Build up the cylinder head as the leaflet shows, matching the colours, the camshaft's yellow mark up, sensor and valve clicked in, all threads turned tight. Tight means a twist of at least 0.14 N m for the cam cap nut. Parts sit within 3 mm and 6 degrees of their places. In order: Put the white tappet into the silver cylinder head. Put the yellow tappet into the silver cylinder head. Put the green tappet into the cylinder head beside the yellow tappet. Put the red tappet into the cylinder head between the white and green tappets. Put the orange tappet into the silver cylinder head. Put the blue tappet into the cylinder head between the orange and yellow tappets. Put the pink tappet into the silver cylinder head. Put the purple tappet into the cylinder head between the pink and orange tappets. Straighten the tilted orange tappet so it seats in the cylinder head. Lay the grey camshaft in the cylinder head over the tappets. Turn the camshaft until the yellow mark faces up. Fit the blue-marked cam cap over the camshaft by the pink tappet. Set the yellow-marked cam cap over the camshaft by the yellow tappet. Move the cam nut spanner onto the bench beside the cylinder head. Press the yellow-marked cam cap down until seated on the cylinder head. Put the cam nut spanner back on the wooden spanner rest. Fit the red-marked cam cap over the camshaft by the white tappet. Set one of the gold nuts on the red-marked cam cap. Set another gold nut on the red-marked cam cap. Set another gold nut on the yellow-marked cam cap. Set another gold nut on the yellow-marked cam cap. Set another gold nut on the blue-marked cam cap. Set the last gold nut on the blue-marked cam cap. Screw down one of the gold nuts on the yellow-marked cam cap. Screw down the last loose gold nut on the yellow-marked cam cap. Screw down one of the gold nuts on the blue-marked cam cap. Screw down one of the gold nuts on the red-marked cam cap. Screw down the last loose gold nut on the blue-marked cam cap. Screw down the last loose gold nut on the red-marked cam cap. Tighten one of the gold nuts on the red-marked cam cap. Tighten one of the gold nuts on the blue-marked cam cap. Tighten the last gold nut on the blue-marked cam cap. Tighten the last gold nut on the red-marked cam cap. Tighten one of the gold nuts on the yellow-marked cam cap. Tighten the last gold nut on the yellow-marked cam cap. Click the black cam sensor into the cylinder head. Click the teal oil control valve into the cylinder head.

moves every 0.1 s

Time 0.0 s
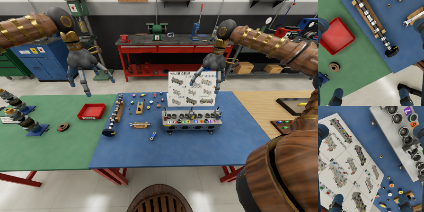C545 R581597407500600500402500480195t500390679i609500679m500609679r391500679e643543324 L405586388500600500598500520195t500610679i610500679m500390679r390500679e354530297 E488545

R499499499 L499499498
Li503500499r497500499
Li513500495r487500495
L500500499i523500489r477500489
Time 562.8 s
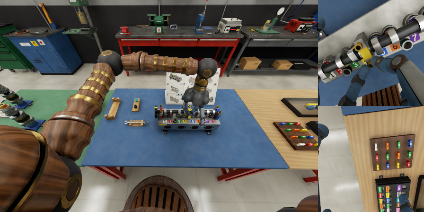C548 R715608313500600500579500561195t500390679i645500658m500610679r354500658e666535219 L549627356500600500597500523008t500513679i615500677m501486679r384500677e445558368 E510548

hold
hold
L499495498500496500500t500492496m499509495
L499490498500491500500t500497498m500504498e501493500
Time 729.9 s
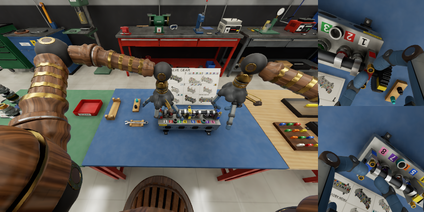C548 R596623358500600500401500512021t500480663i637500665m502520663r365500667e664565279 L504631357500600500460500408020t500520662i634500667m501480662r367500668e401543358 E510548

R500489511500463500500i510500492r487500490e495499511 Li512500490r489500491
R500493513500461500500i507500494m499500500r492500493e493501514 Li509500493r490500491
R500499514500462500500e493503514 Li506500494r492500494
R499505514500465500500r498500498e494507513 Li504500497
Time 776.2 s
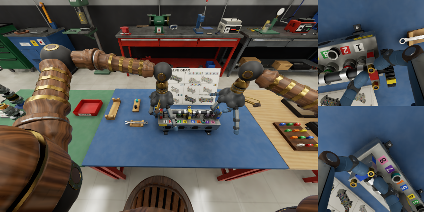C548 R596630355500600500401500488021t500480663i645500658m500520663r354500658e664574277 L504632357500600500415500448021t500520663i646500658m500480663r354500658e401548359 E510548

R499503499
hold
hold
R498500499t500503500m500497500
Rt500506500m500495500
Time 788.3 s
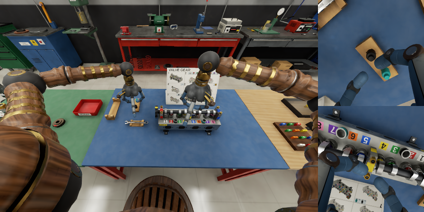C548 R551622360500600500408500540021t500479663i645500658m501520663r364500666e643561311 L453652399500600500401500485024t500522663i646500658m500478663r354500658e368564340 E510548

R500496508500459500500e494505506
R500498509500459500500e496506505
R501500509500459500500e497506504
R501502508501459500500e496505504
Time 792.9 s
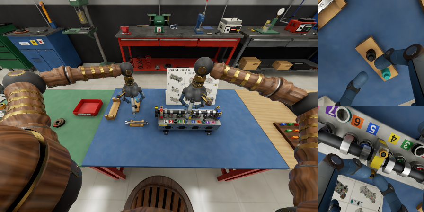C548 R551631368500600501408500540008t500487663i616500676m504514663r374500673e640571314 L453652398500600500401500485024t500522663i646500658m500478663r354500658e368565339 E510548

R499500497500510500500
R499500497500508500500
R499500497500507500500
hold
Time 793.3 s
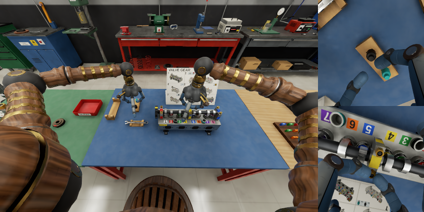C548 R551631368500600501414500550008t500486663i616500677m505514663r374500673e640571314 L453652398500600500401500485024t500522663i646500658m500478663r354500658e368565339 E510548

hold
R499499498t500516486m494475478r498500498 L500503498t500502500m500497500
Rt500506496m498491494r499500499 L500508498t500507500m500493500
R499498498t500499500m500501500r499500500 L500515498500499500500
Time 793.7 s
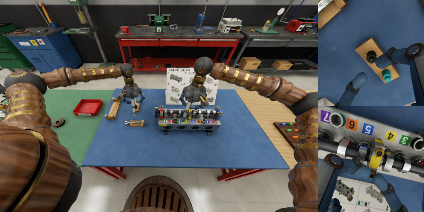C548 R551631368500600501414500550008t500486663i616500677m504514663r377500675e640571314 L453655398500600500401500484032t500526663i646500658m500474663r354500658e368566339 E510548

R499496498 L499519498
R500490498t500498500m500502500r497500498 L499521499501499501500
R502484497t500497499m500503500e500490500 L500520499e505511504
R512480491t500495500i510500495m499506500r493500495e509488491 L501516499e505508504
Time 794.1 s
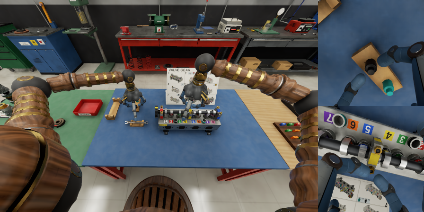C548 R551626367500600501414500550013t500483663i616500677m504516663r374500673e640569314 L453664398500600500401500483038t500529663i646500658m500472663r354500658e369571340 E510548

R525480483i517500491m497505500r487500491e519491481 L501510499e504506503
R539484474i517500490m497503500r487500491e529496468 L501505498
R549489469i516500489m497501500r488500491e537500456
R556493467i513500491r492500493e538494447
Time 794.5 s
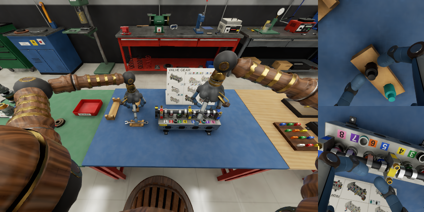C548 R569620356500600501413499550020t500480663i636500665m501520663r359500662e652566300 L453666398500600500401500483038t500529663i646500658m500471663r354500658e369572340 E510548

R558496466i511500492r494500495e537484440
R558499466i507500495r496500496e533488437
R558501466i503500497r495500496e528499436
R558502467e523506436
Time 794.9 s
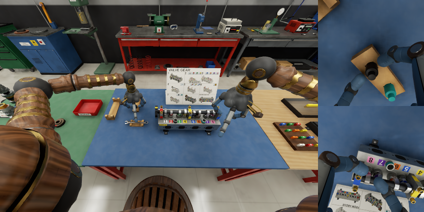C548 R594620341500600501413499550020t500480663i645500658m500520663r356500659e667562271 L453666398500600500401500483038t500529663i646500658m500471663r354500658e369573340 E510548

R558502467i501500499e518508436
R559503467r499500499e512508438
R558503468e508508440
R556503469e504509442
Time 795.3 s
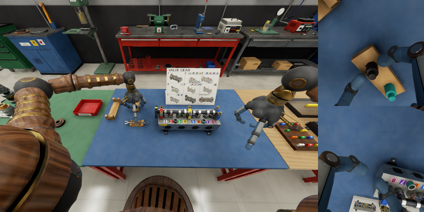C548 R620622327499600501413499550020t500480663i646500657m500520663r354500657e673566242 L453666398500600500401500483038t500529663i646500658m500471663r354500658e369573341 E510548

R553503471e500506449
R545502474e498505458
R536501479e497504470
R525501486499501499500e498502482
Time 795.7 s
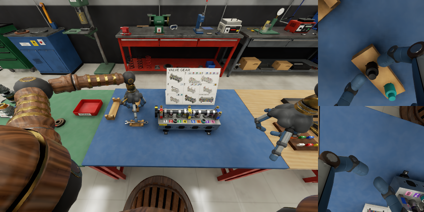C548 R638622317499600501413499550020t500480663i646500657m500520663r354500657e672569221 L453666399499600500401500483038t500529663i646500658m500471663r354500658e369572341 E510548

R516500491e499499489
R508499495
hold
hold
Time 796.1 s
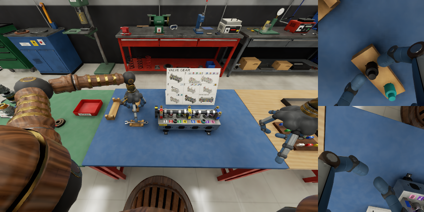C548 R642623316500600500414500551020t500480663i646500657m500520663r354500657e672569217 L453666399499600500401499483038t500529663i646500658m500471663r354500658e369573341 E510548

hold
hold
hold
R497499499 L498499499
hold
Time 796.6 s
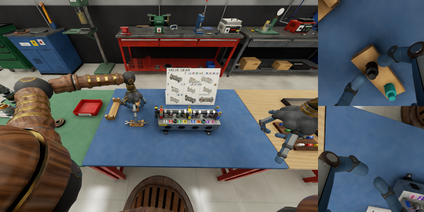C548 R641623316500600500414500551020t500480663i646500657m500520663r354500657e672569217 L453666399499600500401499483038t500529663i646500658m500471663r354500658e369573341 E510548

R498498500 L498500500
hold
R499499499
Lt500497500m500503500
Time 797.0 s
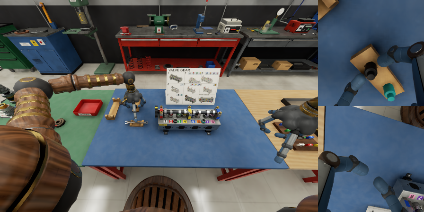C548 R641623316500600500414500551020t500480663i646500657m500520663r354500657e672569217 L452666399499600500401499483038t500529663i646500658m500472663r354500658e369573341 E510548

L499500499500496499500t500494500m500505500
L499500499500491499500m500505500
L499500499500491500500t500495500m500505500
L499500499500494500500t500495500m500505500
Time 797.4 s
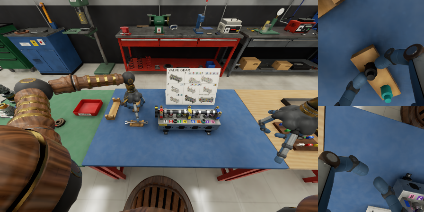C548 R641623316500600500414500551020t500480663i646500657m500520663r354500657e672569217 L452667399500600500404500473025t500522663i646500658m500477663r354500658e368574340 E510548

Lt500495500m500505500
Lt500495500m500505500
Lt500497498i499500501m500505497
Lt500492493i495500504m500514490r506500505
Lt500487488i493500506m500521482r508500506
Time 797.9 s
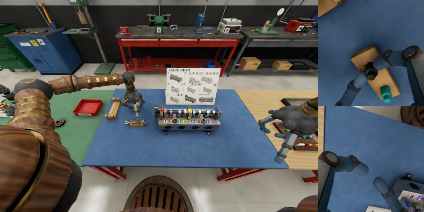C548 R641623316500600500414500551020t500480663i646500657m500520663r354500657e672569217 L452667399500600500404500471019t500519663i645500659m500480663r355500658e368574340 E510548

L500498499t500486488i492500506m500523481r508500506
L500491499t500485489i492500506m500523482r508500506
L500483499i492500506r508500506
L501474498i492500505r508500505e500484501
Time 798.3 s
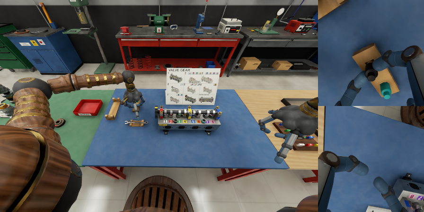C548 R641623316500600500414500551020t500480663i646500657m500520663r354500657e672569217 L452663398500600500404500472017t500518662i635500666m500481662r366500666e368572340 E510548

L505466495i492500505r508500505e501479502
L514459488500501500500t500486489i492500505r508500505e506478505
L525456481i492500505r508500505e510477508
L534457476500502500500i491500505r509500505e514477511
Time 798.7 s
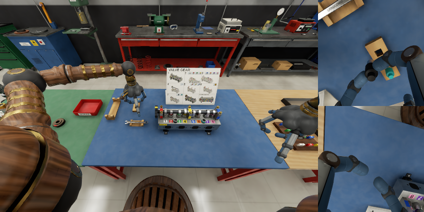C548 R641622316500600500414500551020t500480663i646500657m500520663r354500657e672569217 L459646394500600501404500472017t500518662i625500673m500481662r375500673e369562341 E510548

L539460472499503500500r509500504e521478515
L542464470499504500500e524482517
L544467470500504500500i496500502e527484518
L547471469500503500500e532484520
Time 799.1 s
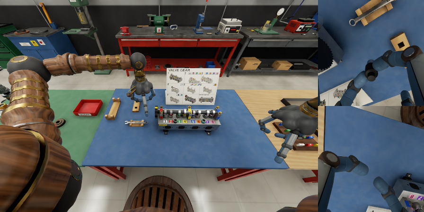C548 R641623316500600500414500551020t500480663i646500657m500520663r354500657e672569217 L477630382500600501403500477017t500518662i618500676m500481662r384500676e378553348 E510548

L548475468499503500500e537485521
L550479467499503500500e539486521
L551483467499503499500e544490521
L551490467499503499500e547493520
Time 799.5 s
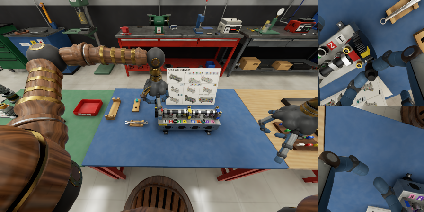C548 R641623316500600500414500551020t500480663i646500657m500520663r354500657e671569217 L499621367499600501402499481017t500518662i616500677m500481662r384500676e396546357 E510548

L551498468499503499500e550497519
L549508470500503499500
L543517473
L532524479
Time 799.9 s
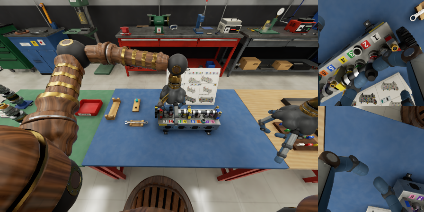C548 R641623316500600500414500551020t500480663i646500657m500520663r354500657e671569218 L520624354499600501401499485017t500518662i616500677m500481662r384500676e417546364 E510548

L520525486
L509522493e513511504
L502516497
L499507499
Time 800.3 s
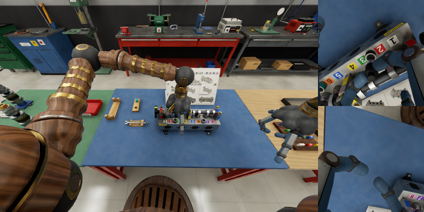C548 R640623316500600500414500551020t500480663i646500657m500520663r354500657e671569217 L526634351499600500401499485017t500518662i616500677m500481662r384500676e424551366 E510548

hold
hold
L499500499
hold
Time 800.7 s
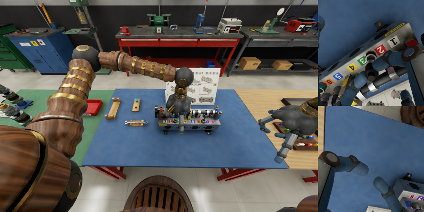C548 R641623316500600500414500551020t500480663i646500657m500520663r354500657e671569217 L526634351500600500401500485017t500518662i616500677m500481662r384500676e424552366 E510548

hold
L499503500
L499507500
L499509499500500501500
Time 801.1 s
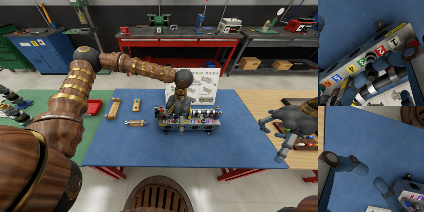C548 R641623316500600500414500551020t500480663i646500657m500520663r354500657e671569217 L526637351500600500401500485017t500518662i616500677m500481662r384500676e424553366 E510548

L499509499
L499509499
L499508499
L499508499
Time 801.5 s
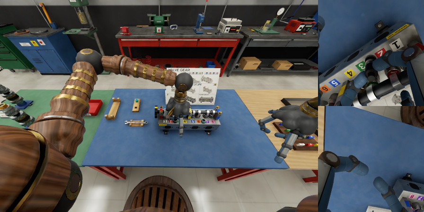C548 R641623316500600500414500551020t500480663i646500657m500520663r354500657e671569217 L526641351499600500401499485017t500518662i616500677m500481662r384500676e425555367 E510548

L499507499
L499504499
hold
hold
L499503499t500483487m501527477
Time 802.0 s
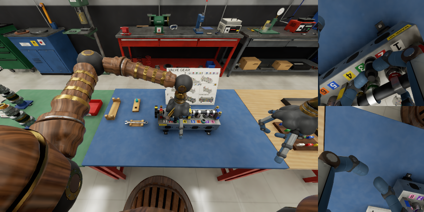C548 R641623316500600500414500551020t500480663i646500657m500520663r354500657e671569217 L526642351499600500401499485017t500518662i616500677m500481662r384500676e425557367 E510548

L499505499t500482486i499500500m501528476
L499508499
L499510499m501529476
L499512499t500482486
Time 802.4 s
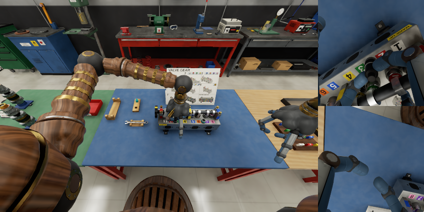C548 R641623316500600500414500551020t500480663i646500657m500520663r354500657e671569218 L527643351499600501401499485018t500518661i615500677m500481661r384500676e425558368 E510548

L498514499e501507501
L498514499m500528478e501507501
L498513499e501507501
L498509499e503503500
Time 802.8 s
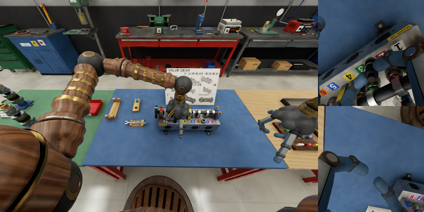C548 R641623316500600500414500551020t500480663i646500657m500520663r354500657e671569218 L527644352499600501401500485018t500519660i615500677m500481660r384500676e425558368 E510548

L498505499
L498502499
L498500499
L498500499
hold
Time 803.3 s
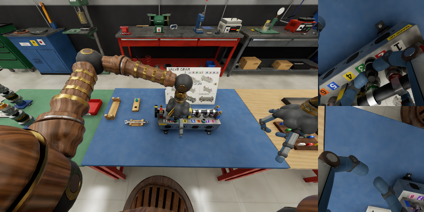C548 R641621316500600500414500551020t500480663i646500657m500520663r354500657e671568218 L526641351499600500401499485017t500518662i615500677m500481661r384500676e425555367 E510548

hold
L499500499t500484488i499500500m500524481r502500501
L499499499t500488491i497500501m500520486r504500502
L499498499t500491494i496500502m500514491r504500502
L499497499t500495497i498500501m501509495
L499496499t500496498i501500500m501507496r499500500
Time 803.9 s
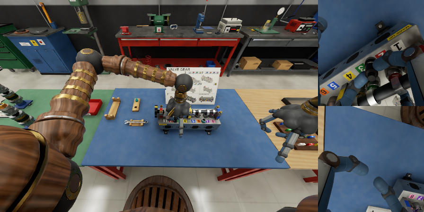C548 R641622316500600500414500551020t500480663i646500657m500520663r354500657e671568217 L526641351499600500401499485018t500518662i612500679m500481662r388500678e425555367 E510548

L499496499t500497498i503500499m500506497r498500499
Lt500497498i506500497m500505497r494500498
Lt500497498i509500496m500504497r491500496
Lt500498498i512500494m500503497r488500494
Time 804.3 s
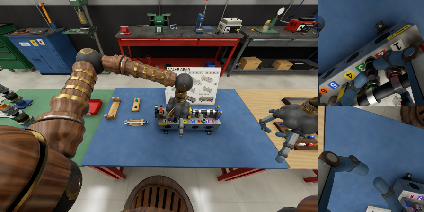C548 R641621316500600500414500551020t500480663i646500657m500520663r354500657e671568217 L526641351499600500401499485019t500519663i618500676m500480663r382500676e425555367 E510548

Li512500493m500503498r488500493
Lt500499499i507500496m500502499r493500496
L498497500t500499500i498500501m500501500r502500501
Lt500501500i492500505m500499500r508500505
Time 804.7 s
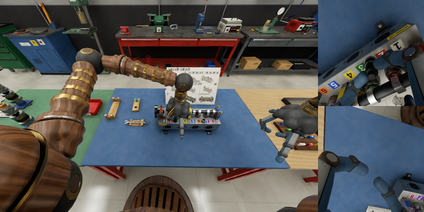C548 R641622316500600500414500551020t500480663i646500657m500520663r354500657e671568217 L526640351499600500401499485021t500520664i628500671m500479664r373500671e425555367 E510548

L499497499
L499495499t500502500m500498499
L499490499t500503499m500498499r502500501
L498483500t500506500i504500497m500495500r496500497
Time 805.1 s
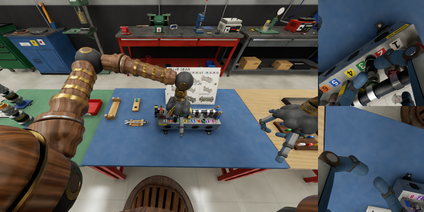C548 R641622316500600500414500551020t500480663i646500657m500520663r354500657e671568217 L526638351499600500401499485025t500522664i620500675m500477663r380500676e425554367 E510548

L496473501t500507500i515500491m500494500r486500491
L492466505t500505500i517500490r483500490e491482496
L479467516i518500488r482500488e477483493
L465473527i512500491r488500490e462486489
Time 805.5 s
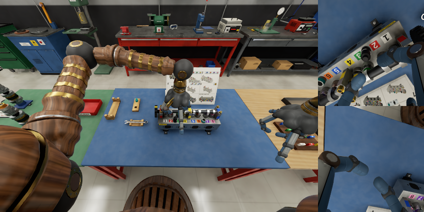C548 R640622316500600500414500551020t500480663i646500657m500520663r354500657e671568218 L522625354499600501401499485037t500528663i638500665m500472663r362500665e419547365 E510548

L455483536e455494487
L451493539i504500496r495500496e454502486
L451503541i504500497r491500492e457508486
L452509541i504500496r492500493e462509486
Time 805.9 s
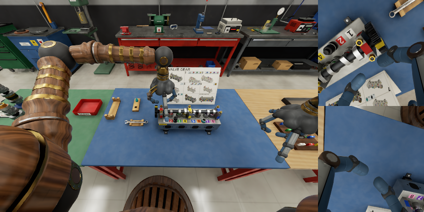C548 R641621316500600500414500551020t500480663i646500657m500520663r354500657e672568218 L503621371500600500401500485037t500529663i643500661m500471663r358500661e399546358 E510548

L452513540i503500497r496500496e468512487
L453516540e470514487
L453519540501499500500e473514487
L454520539e476515488
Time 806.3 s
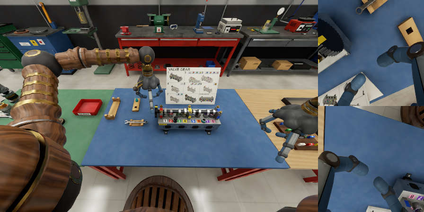C548 R641621316500600500414500551020t500480663i646500657m500520663r354500657e671568217 L482628390500600500401500485037t500529663i646500658m500471663r354500658e385552352 E510548

L455522539e481515490
L456524538500500500500e484516491
L458525536e489517494
L461525534e491516495
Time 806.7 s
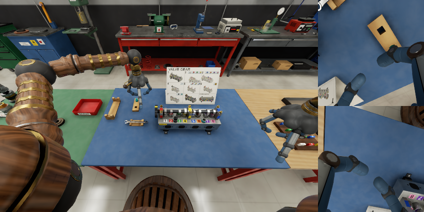C548 R641621316500600500414500551020t500480663i646500657m500520663r354500657e672568217 L463638407500600499401500485037t500529663i646500658m500471663r354500657e377559348 E510548

L468524527e496515498
L476523520e498515499
L486519511e501512501
L494514505e501508501
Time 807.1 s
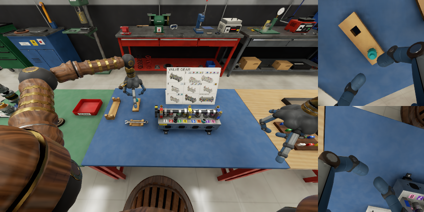C548 R641621316500600500414500551020t500480663i646500657m500520663r354500657e672568217 L453648416500600499401500485037t500529663i646500658m500471663r354500657e376565347 E510548

L498508501
hold
hold
hold
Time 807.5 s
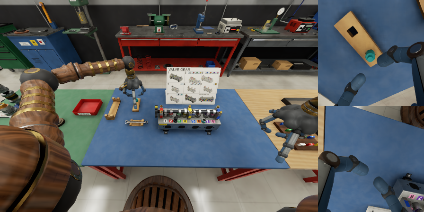C548 R641622316500600500414500551020t500480663i646500657m500520663r354500657e672568217 L452651417500600499401500485037t500529663i646500658m500471663r354500657e376566347 E510548

L500503499
L500508498
L500515498501499500500
L501520498
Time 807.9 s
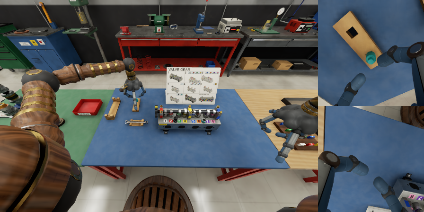C548 R641622316500600500414500551020t500480663i646500657m500520663r354500657e672568217 L452654416500600500401500484037t500529663i646500658m500471663r354500657e376568347 E510548

L500521498e502512501
L500520499e504511502
L499516499e504510502
L499511499e502506501
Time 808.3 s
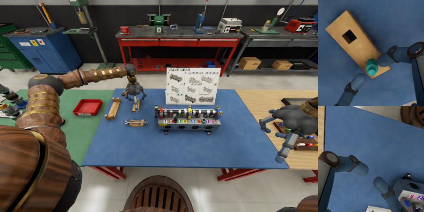C548 R641622316500600500414500551020t500480663i646500657m500520663r354500657e672569217 L453664416500600500401500484037t500529663i646500658m500471663r354500657e377574347 E510548

L499506499
hold
hold
hold
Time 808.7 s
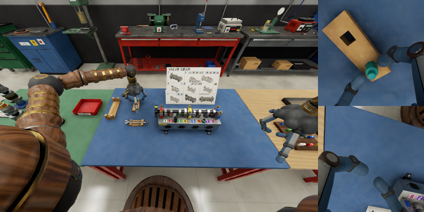C548 R641621316500600500414500551020t500480663i646500657m500520663r354500657e672568217 L453664416500600500401500484037t500529663i646500658m500471663r354500657e377573347 E510548

L499500499500494499500t500497500m500503500
L499501500500489499500t500495500m500506500
L499500500500490500500t500495500
L500500499500494500500t500495499m500506499
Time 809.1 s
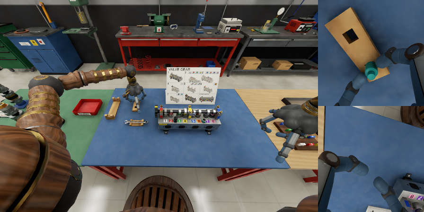C548 R641621316500600500414500551020t500480663i646500657m500520663r354500657e672568217 L453665416500600500404500472029t500524663i646500658m500476664r354500657e377574347 E510548

L500500499500497500500t500495499m500506499
L499499499t500495500m500506500
L499499499t500495500m500505500
Lt500496496i497500502m500508494r503500503
